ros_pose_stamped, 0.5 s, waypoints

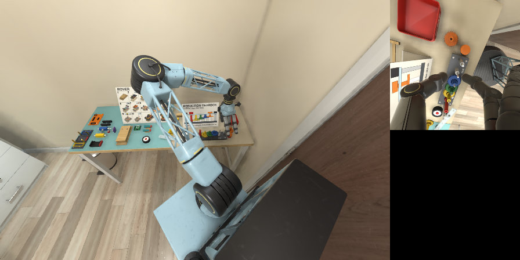R 374 -425 940, -5 1 -100, -93 37 5, 31, tips 0 -28 175, 30 122 160, 0 26 178, -30 123 158. Base. Camera -1 155 1635, 50 -41 -77, -63 -78 0
pose: {position: {x: 0.3736, y: -0.4247, z: 0.9400}, orientation: {x: 0.559, y: -0.829, z: -0.018, w: 0.018}}
gripper: {position: 0.0308}
thumb: {thumb_x: 0.0000, thumb_y: -0.0284, thumb_z: 0.1753}
index: {index_x: 0.0303, index_y: 0.1216, index_z: 0.1598}
middle: {middle_x: 0.0000, middle_y: 0.0257, middle_z: 0.1779}
ring: {ring_x: -0.0303, ring_y: 0.1230, ring_z: 0.1583}
base: {forward: 0.0000, left: 0.0000, turn_left: 0.000}

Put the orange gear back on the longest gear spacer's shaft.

pose: {position: {x: 0.3498, y: -0.5093, z: 0.8666}, orientation: {x: 0.664, y: -0.748, z: -0.011, w: 0.018}}
thumb: {thumb_x: 0.0000, thumb_y: -0.0286, thumb_z: 0.1753}
index: {index_x: 0.0303, index_y: 0.1251, index_z: 0.1564}
middle: {middle_x: 0.0000, middle_y: 0.0256, middle_z: 0.1780}
ring: {ring_x: -0.0303, ring_y: 0.1244, ring_z: 0.1567}
base: {forward: 0.0000, left: 0.0000, turn_left: 0.001}
